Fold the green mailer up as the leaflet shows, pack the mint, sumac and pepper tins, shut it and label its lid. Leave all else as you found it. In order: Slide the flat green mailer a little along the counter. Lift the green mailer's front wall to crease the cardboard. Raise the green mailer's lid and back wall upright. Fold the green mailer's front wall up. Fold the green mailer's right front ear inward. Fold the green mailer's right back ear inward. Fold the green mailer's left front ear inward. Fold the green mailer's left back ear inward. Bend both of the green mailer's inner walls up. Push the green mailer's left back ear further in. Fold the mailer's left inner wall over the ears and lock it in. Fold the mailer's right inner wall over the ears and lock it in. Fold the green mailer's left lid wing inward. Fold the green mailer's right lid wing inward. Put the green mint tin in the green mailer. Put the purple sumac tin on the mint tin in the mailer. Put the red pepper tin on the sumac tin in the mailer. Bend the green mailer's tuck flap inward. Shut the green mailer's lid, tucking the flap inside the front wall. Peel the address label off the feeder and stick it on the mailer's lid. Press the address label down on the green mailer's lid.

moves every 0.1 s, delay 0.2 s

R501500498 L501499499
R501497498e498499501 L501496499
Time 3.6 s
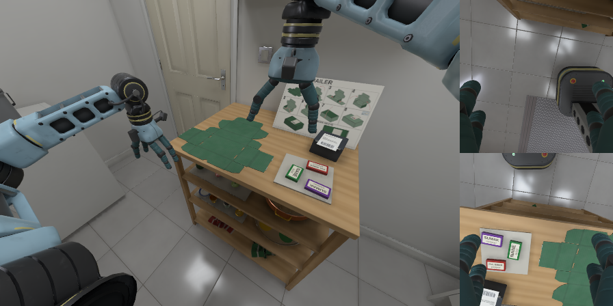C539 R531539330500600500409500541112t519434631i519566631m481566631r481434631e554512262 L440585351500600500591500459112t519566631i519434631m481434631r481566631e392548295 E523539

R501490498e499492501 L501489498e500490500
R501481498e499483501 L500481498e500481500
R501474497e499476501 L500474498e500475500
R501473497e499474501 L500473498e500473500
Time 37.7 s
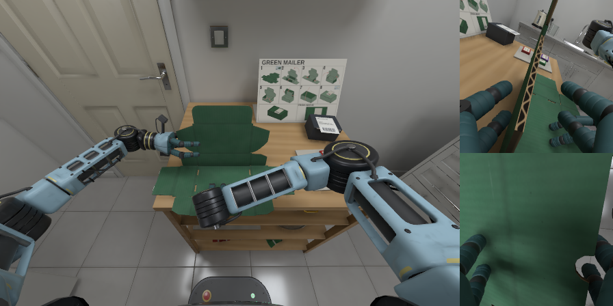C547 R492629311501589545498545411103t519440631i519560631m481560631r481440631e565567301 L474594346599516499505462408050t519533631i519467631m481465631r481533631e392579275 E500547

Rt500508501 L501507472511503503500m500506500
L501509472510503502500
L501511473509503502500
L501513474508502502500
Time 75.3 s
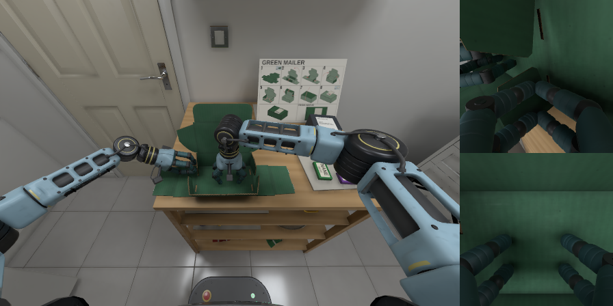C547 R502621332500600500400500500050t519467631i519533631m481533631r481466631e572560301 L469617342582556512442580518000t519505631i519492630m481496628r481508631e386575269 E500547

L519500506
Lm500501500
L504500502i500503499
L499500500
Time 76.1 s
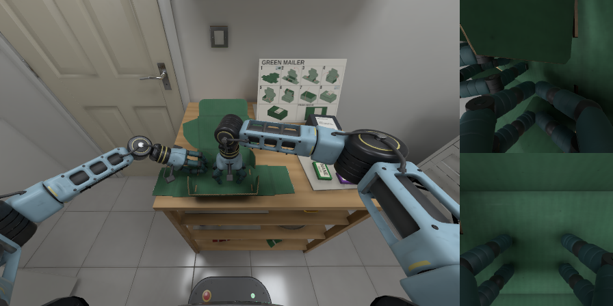C547 R502621332499600500400499500050t519467631i519533631m481533631r481467631e571560301 L476617342582556512443580518000t519505631i519492630m481492630r481506630e389577273 E500547

R501494499 L464475497496500506500
R502481499 L476470492492499513500
R502467499t500501500 L486467487489499518500
R502459498t500499500i500501500m500500499 L490465483488498520500t500497499
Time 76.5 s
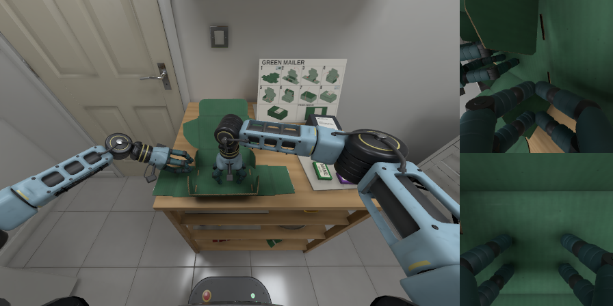C547 R502621332500600500400500500048t519468631i519532631m481533631r481467631e572559301 L463612341581558511441579517000t519505631i519492630m481492630r481506630e384573267 E500547

R501457497i500503500 L491465482487498521500
R500458498 L492468484488498520500i500504499
R500458499t500499500 L494477489491498515500t500498499
R501460500 L497487494
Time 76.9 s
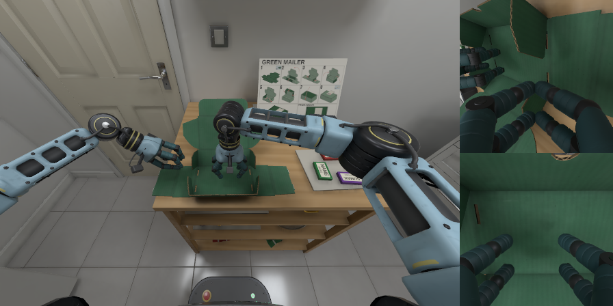C547 R502610332500600500400500500047t519468631i519531631m481533631r481467631e572554301 L458602336567574505426567507000t519505630i519492630m481492630r481506630e382565268 E500547

R501471499
hold
Li500503498
R501498499
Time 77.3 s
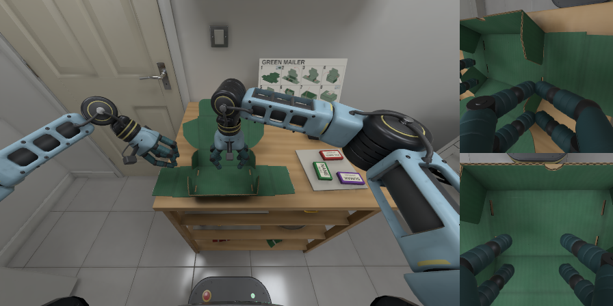C547 R502597332500600500400500500049t519467631i519533631m481533631r481467631e572549301 L456597334557582500418557501000t519505630i519492631m481492630r481506630e383562270 E500547

hold
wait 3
R503500499 L501499498
L501499497
hold
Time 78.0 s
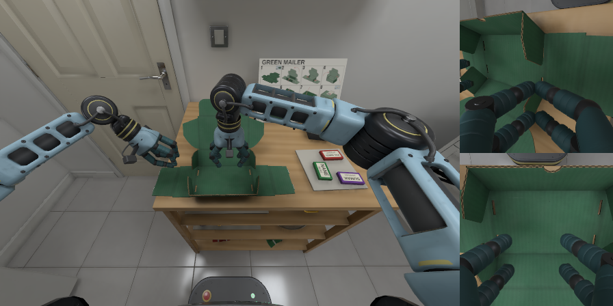C547 R502596332500600500400500500049t519467631i519533631m481533631r481467631e572548301 L456596334557582500418557501000t519505630i519492630m481492630r481506630e383562270 E500547

hold
hold
hold
Lt500501500i500501500m500499500r500501500
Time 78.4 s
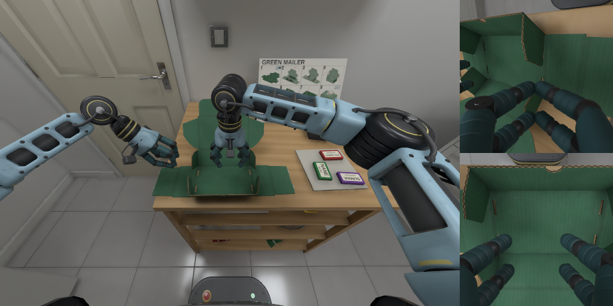C547 R502596332500600500400500500049t519467631i519533631m481533631r481467631e572548301 L456596333557582500418557501000t519505630i519492630m481492630r481506630e383562270 E500547

Lt500514504i500486505m500485505r500515505
Lt500535506i500465506m500471506r500538506
Lt500552502i500454504m500452502r500544503
Li500454497m500456498r500538499
Lt500528495i500469494m500468495r500531494
Lt500513496
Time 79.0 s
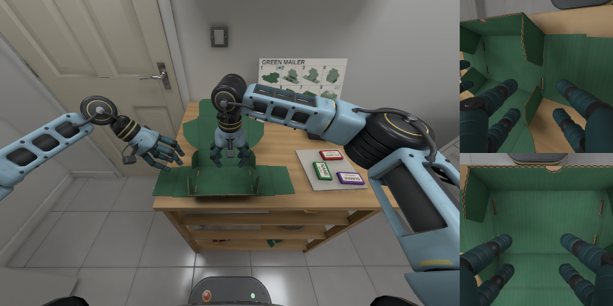C547 R502596332500600500400500500049t519467631i519533631m481533631r481467631e572548301 L456596333557582500418557501058t519538637i519464637m481466636r481535637e383562270 E500547

hold
hold
Rt500498501i500502501m500501501r500498501
Rt500490502i500510502m500509502r500490502 Lm500499500r500501500
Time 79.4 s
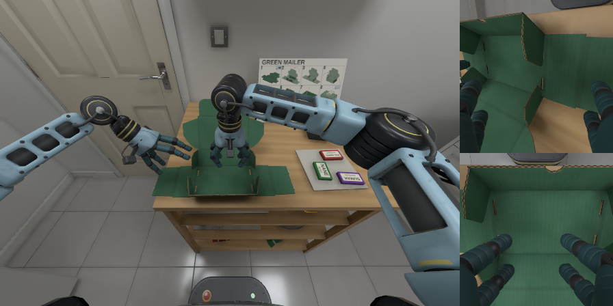C547 R502596332500600500400500500049t519467631i519533631m481533631r481467631e572548301 L456596333557582500418557501112t519566632i519434631m481436632r481564631e383562270 E500547

Rt500480502i500521502m500521502r500479502
Rt500472499i500528499m500528500r500472500
Ri500524497m500525498r500476498
Rt500486498
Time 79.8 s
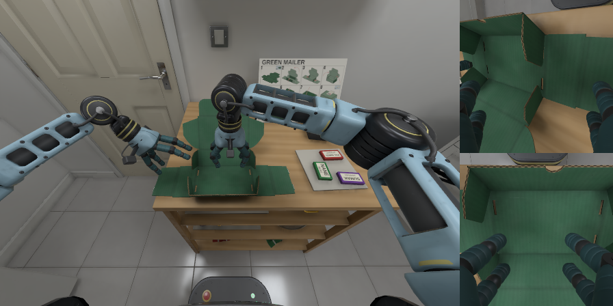C547 R502596332500600500400500500068t519457633i519542633m481541633r481458633e572548301 L456596333557582500418557501112t519566631i519433631m481434631r481566631e383562270 E500547

Ri500507499
hold
Rm500501500
R511500499500500503500t500512500i500488500m500488500r500512500 L499501498500500505500t500488500i500512500m500512500r500488500
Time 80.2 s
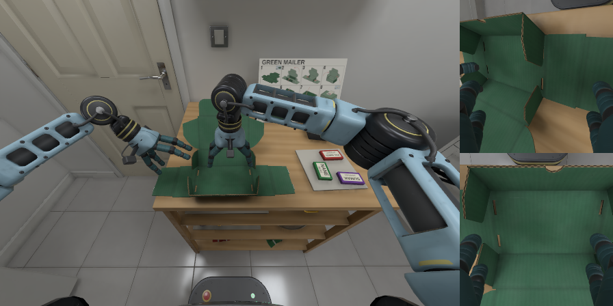C547 R502596332500600500400500500112t519434631i519565631m481566631r481435631e572548301 L456596333557582500418557501112t519566631i519433631m481434631r481566631e383562270 E500547

R528501499500500509500i500488500 L496502496500500514500
R544501499500500515500t500510499i500490499m500489499r500511499 L488508495500500517500t500490500i500511500m500510500r500489500
R554502499500501518500t500510499i500490499m500489499r500510499 L477515496500500514500t500490499i500511499m500510499r500489499
R557502499499501519500t500511499i500489499m500488498r500511498 L465522497t500490500i500511500m500510500r500489499
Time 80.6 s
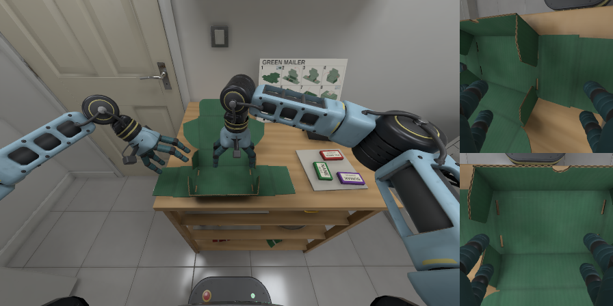C547 R507596332495600500400495500095t519444632i519556632m481556631r481445632e577549300 L455597332550586500414550501096t519556632i519443631m481444632r481556631e384562270 E500547

R556502499499500519500t500512493i500488494m500487492r500512492 L457527497t500490496i500511495m500510497r500488494
R555502499499500519500t500514486i500487487m500485486r500515486 L459531498t500488488i500512488m500511490r500487487
R556503499499500519500t500516483i500483482m500484483r500516483 L468537498t500484482i500517482m500514485r500484483
R555508500499500515500t500513486i500486485m500487486r500513486 L480534499t500486484i500515484m500515483r500486485
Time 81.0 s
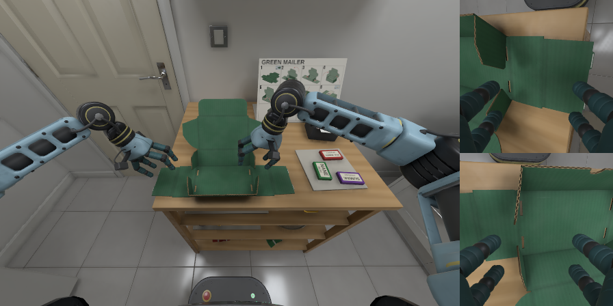C547 R524597332473596500404473500068t519458627i519543628m481542627r481458627e598554290 L443605332543590500410543501071t519543629i519456629m481455630r481543628e381561267 E500547

R553516500t500502498i500498499m500499499r500501499 L490522499t500491490i500510489m500512487r500491490
R549523500500500504500t500507497i500489496m500488495r500512495 L496510499t500497499i500506498m500507497r500494498
R547527500t500502499i500497499m500497499r500503499 Lt500499499i500502498m500502497r500498498
R541532499t500509494i500486492m500487492r500513492 L500501499500500500500t500495497i500507497m500507497r500493497
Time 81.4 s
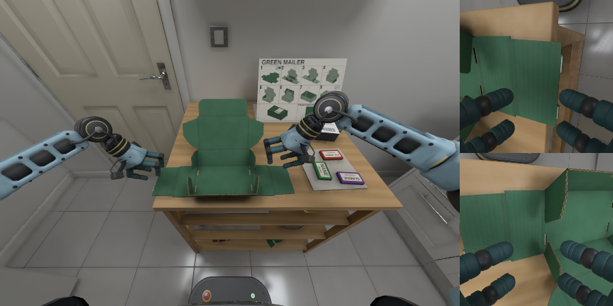C547 R541600332458591500409458500043t519471614i519530616m481530615r481470615e613559276 L436614332542591500409542501039t519527612i519472612m481472613r481527612e379563264 E500547

R532537499t500512492i500482487m500483488r500517488 L500500499t500490494i500514492m500515492r500486492
R521535499t500500499i500499497m500500498r500500498 Lt500499499i500501499m500501499r500499499
R511523499t500493503i500509502m500510503r500491503 Lt500504501i500494501m500495500r500506501
Rt500491504m500513505r500487505 Lt500506503m500492502r500509503
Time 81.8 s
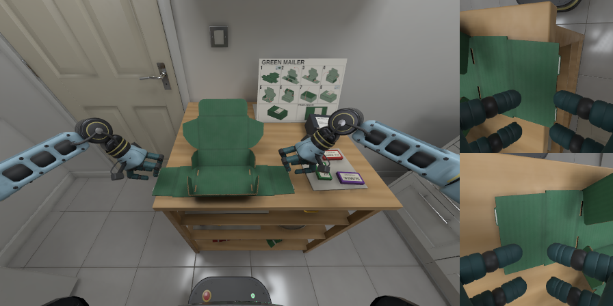C547 R554611331457590500410457500015t519483607i519514607m481514606r481486606e618561267 L436615332542591500409542501023t519520608i519482608m481481609r481518608e379563264 E500547

Ri500508502
R501500499500500500500 Li500498501
Rr500499500
hold
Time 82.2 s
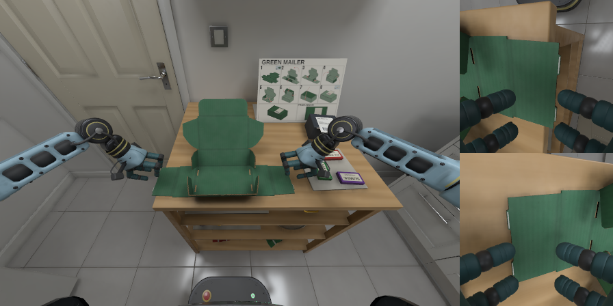C547 R555615331458591500409458501035t519474611i519525611m481526611r481474611e619562266 L436615332542591500409542501036t519526611i519474610m481474611r481526610e379563263 E500547

hold
hold
R499499499
L500499499
R499499500
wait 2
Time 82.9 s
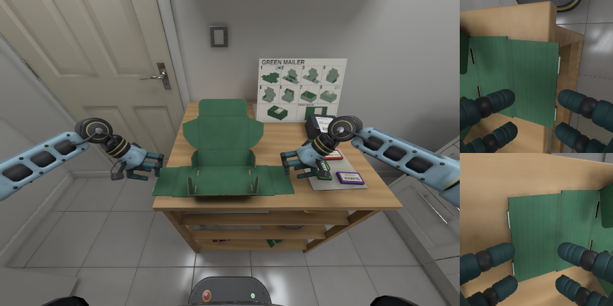C547 R555615331458591500409458501036t519474611i519526611m481526611r481474611e619562266 L436615332542591500409542501037t519526611i519474611m481474611r481526611e379563263 E500547

hold
R499506498 L501507499
R499514498 L502514498
R499520497 L503519498
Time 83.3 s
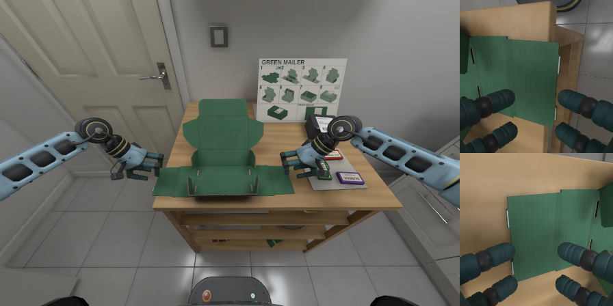C547 R555615332458591500409458501036t519474611i519526611m481526611r481474611e619562266 L436615332542591500409542501037t519526611i519474611m481474611r481526611e379563263 E500547

R500521498 L504520498
R500518498 L503517498
R500513498 L502514499
R499511498 L501511499
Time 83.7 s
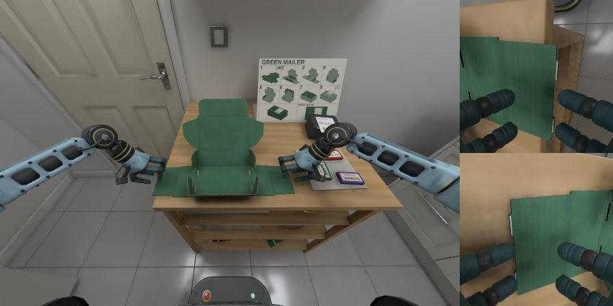C547 R555621331458591500409458501036t519474611i519526611m481526611r481474611e619564266 L437621332542591500409542501037t519526611i519474611m481474611r481526611e379564264 E500547

R499509499 L502509499
R496506499 L504506499
R493503499e497499505 L508503499
R489503499 L510501499
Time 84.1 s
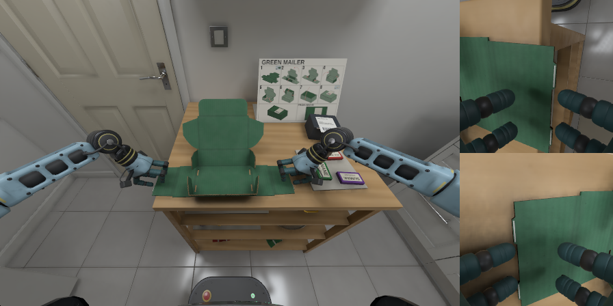C547 R555624331458591500409458501036t519474610i519526611m481526611r481474610e618565266 L438625332542591500409542501037t519526611i519474611m481474611r481526611e380566264 E500547

R488502499r500499501 L511500500
R490502499t500498501
Rr500499501 L507499500t500499499
R492500499t500499501r500499501 L506497499
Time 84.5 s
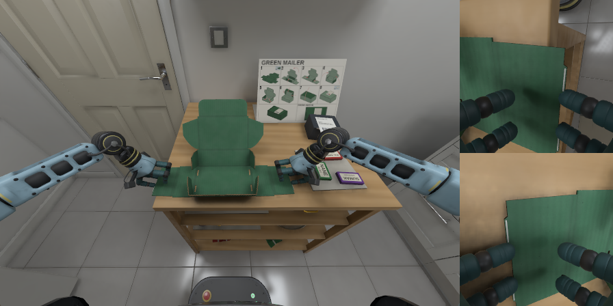C547 R553625332459591500409459501036t519474610i519526611m481526611r481474610e617565268 L440626332542591500409542501038t519527611i519474611m481474611r481527611e380567265 E500547

R492497499 L506494499t500498499i500502499m500502499r500497499
R492494498 L506491499t500496499i500505498m500505498r500494498
R493492498 L507490499t500494497i500508496m500508496r500491496
R493490498t500502499i500497499m500497499r500504499 L507490499t500496499i500504499m500503499r500494498
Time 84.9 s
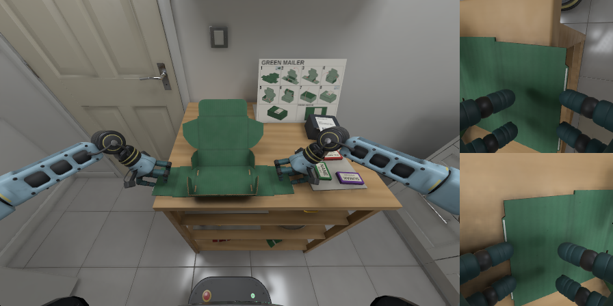C547 R552624332459591500409459501038t519472612i519526611m481526611r481472612e617565268 L440624332542591500409542501037t519528612i519474611m481475610r481528612e380566265 E500547

R493489498t500506497i500493497m500493497r500509496 L507489499i500501500
R492486498t500510495i500488494m500488494r500515493 L509487499t500498500i500498501m500498501r500496499
R490483498t500511494i500488494m500488494r500516492 L510484499i500497501m500497501r500497499
R487482498t500507497i500496498m500496498r500511495 L512482499t500499500r500498500
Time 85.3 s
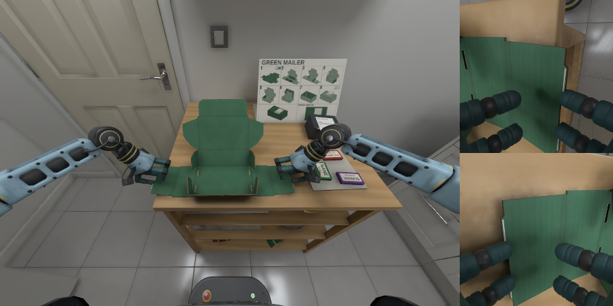C547 R552621331459591500409459501034t519472612i519522609m481522609r481472612e618564268 L440621332542591500409542501032t519527611i519479609m481479609r481526611e380565265 E500547

R484482498t500506497i500497500m500497500r500509496 L514482499i500497501m500497501r500499500
R483484499t500502500i500500502m500500502r500504499 L516483499
R482485499t500500501i500501502m500501502r500502501 L518484499e504495510
R482487499i500503502m500503502r500500501 L519486499r500500501e504495510
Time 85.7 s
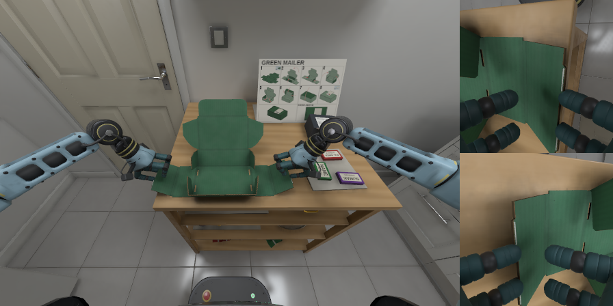C547 R549615331458591500409458501018t519480607i519515606m481514606r481480607e617563269 L443615332542591500409542501035t519527611i519476610m481476610r481526611e381564266 E500547

R481488499t500498501r500499501 L520488499i500499501m500499501e506498512
R480489498i500503501m500503501r500499501 L521489499t500500501
R479490498 L522491499
R478493498t500499501r500499501 L522493499
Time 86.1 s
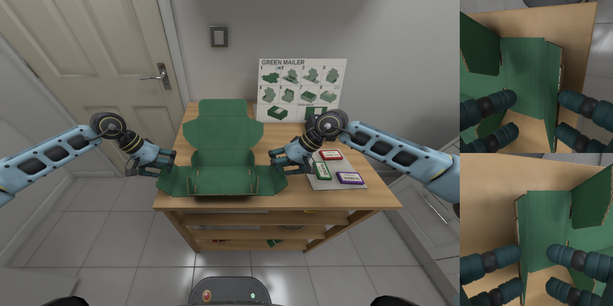C547 R544610332458591500409458501021t519480608i519517608m481517608r481480608e616562272 L448610332542591500409542501035t519526611i519475610m481475610r481526611e382563269 E500547

R478495499 L523496499t500499500i500501500m500501500r500499500
R478498499i500501501 L523498499t500498499i500503499m500503499r500496499
R480499499 L522500499t500497498i500504498m500504498
R485500498m500501501 L515500499r500496499
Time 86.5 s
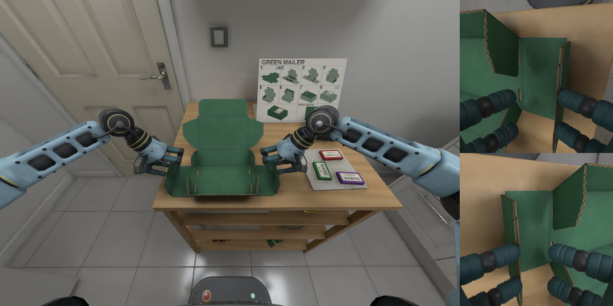C547 R537608331458591500409458501023t519479609i519518608m481518608r481479609e613562275 L455608332542591500409542501035t519526611i519475611m481475611r481526611e384563272 E500547

Lt500498498i500503498m500503498r500497498
Lt500497498i500504498m500504498r500497497
R499500499 Lt500502501i500496502m500495502r500504501
Lt500504502i500494502r500506502
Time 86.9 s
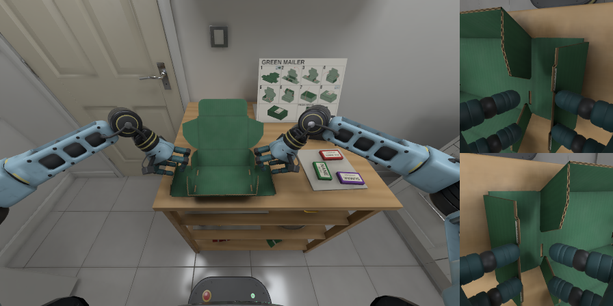C547 R532608331458591500409458501024t519479609i519519609m481519609r481478609e611562278 L460608332542591500409542501028t519523609i519479609m481479609r481522609e386564275 E500547

L501500499r500506503
Li500497501r500505502
hold
Lr500503501
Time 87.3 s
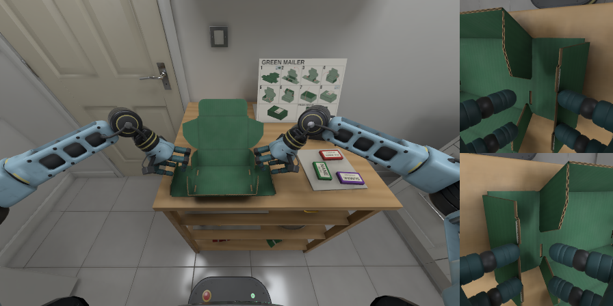C547 R532608331458591500409458501024t519479609i519519609m481519609r481478609e610562278 L460608332542591500409542501036t519526610i519474610m481474611r481526611e386564275 E500547

R500501499r500501500 L500501499i500503498m500503498r500502500
R504511499500500499500t500502499i500497498m500497498r500503498 L497511499500500501500r500501500
R508523499500500498500m500496498r500504498 L493523499500500502500i500503499r500500499
R512523499500500497500t500503499i500496498m500496498r500504499 L488523499i500505500m500504500
R514515499m500497499 L485516499500500502500i500505500m500505500
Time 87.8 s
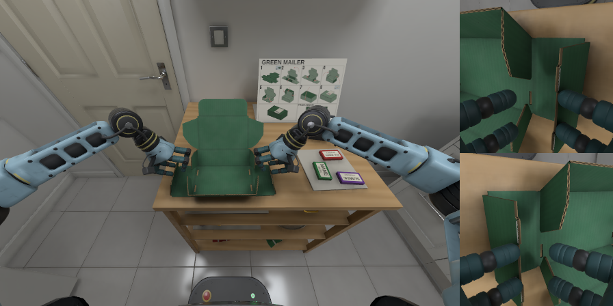C547 R532609331458591500409458501023t519479609i519518609m481518609r481479608e611563278 L460609332542591500409542501035t519526611i519476609m481476610r481527611e386564275 E500547

R516508499i500497499r500502500 L483508498i500505500m500505500r500501501
R518505499500500500500t500502500i500498500m500498500r500502500 L482504498500500500500i500505500m500505500
R518504499500500503500i500498500r500502500 L483503498500499498500i500505500m500505500
R518504500500500505500t500502500m500498500 L483504499500499496500i500505500m500505500
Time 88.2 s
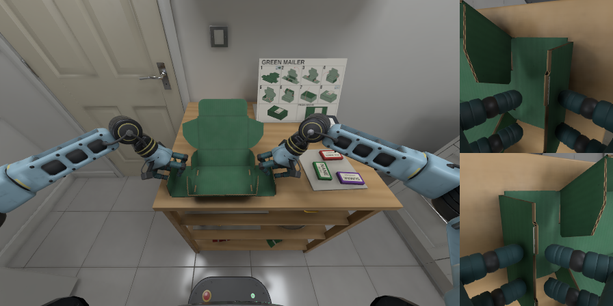C547 R536615331460592500408460501017t519482608i519515607m481514607r481483607e612564276 L455615332540592500408540501030t519526611i519481609m481480609r481526610e385565273 E500547

R516505500500500506500t500502500i500498500m500498500r500502500 L484505499500500494500i500505500m500505500
R515506499500500508500i500497500m500497500r500503500 L485506499500500492500i500505500m500505500
R513506499500500508500t500503499i500497499m500497499r500504499 L487506499500500491500i500505500m500505500
R511506499500500509500t500503499i500496499m500496499r500504499 L489505499500500491500i500505500m500505500
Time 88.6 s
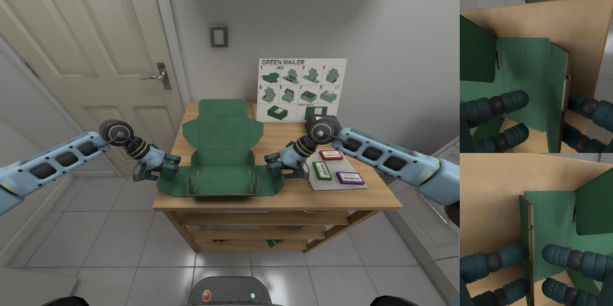C547 R542616331456590500410456501012t519484608i519513607m481512607r481485606e615564272 L450616332544590500410544500024t519526611i519486609m481486609r481527611e382565269 E500547

R509504499500500507500t500504499i500496499m500496499r500504499 L491504499500500493500i500505500m500505500
R506503499500500506500t500503499i500496498m500496498r500504499 L494503499500500495500i500505500m500505500
R504501499t500504499i500496498m500496498r500505498 L496502499500500497500t500499499i500501499m500501499r500499499
Ri500496498m500496498 Lt500496498i500503497m500503497r500494497
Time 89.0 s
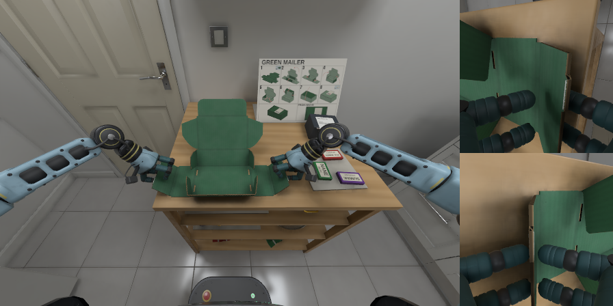C547 R546618331448585500415448501005t519487607i519509606m481509606r481489606e617565268 L446618332552585499415552500018t519526611i519492609m481492609r481527611e380565265 E500547

Rt500503500i500496499m500496499r500504499 Li500502500m500502500r500497498
Rr500504499 Lt500496499r500497499
Rt500502499 Lt500495500r500495500
Rr500505498 Lt500495500
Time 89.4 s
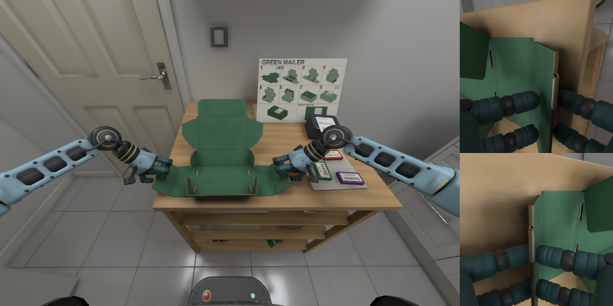C547 R547618331445584500416445501000t519491606i519506605m481506605r481491606e618565267 L445619332554584499416554500012t519523609i519495608m481495607r481524609e380565264 E500547

Ri500496498m500496498r500505497 Lt500495500r500495499
R499498499500500499500 L502497499501500501500t500495500r500495500
R496491499501500495500 L505490499501500505500t500495500r500495500
R493483499501500491500 L508482499501500509500t500495500r500495500
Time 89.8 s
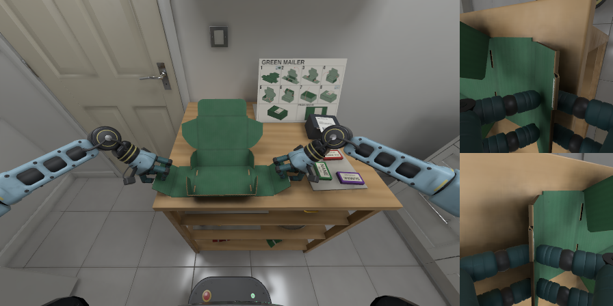C547 R547618331445584500416445501000t519491607i519506606m481506606r481491607e618565267 L445619332554584499416554500006t519518609i519496609m481496609r481519609e380565264 E500547

R490477499501500488500 L511477499500500512500t500501500r500495500
R487475499500500486500 L513475499500500513500r500495500
R485475499500500485500m500496497 L516475500500500514500t500499500r500499500
R482476499500500485500 L518476500500500515500t500496498i500504497m500503497r500497497
